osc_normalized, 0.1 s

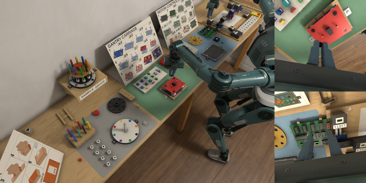R 458 -520 975, 0 1 -100, -30 -95 -1, 30. L 542 254 1005, 1 1 -100, -95 -31 -1, 7. Base. Camera 384 1147 1946, 25 -57 -78, -92 -39 0

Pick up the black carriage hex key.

[0.000, 0.000, 0.000, 0.000, 0.000, 0.000, 0.45, 0.000, 0.000, 0.000, 0.000, 0.000, 0.000, 1.00, 0.006, -0.043, 0.017]
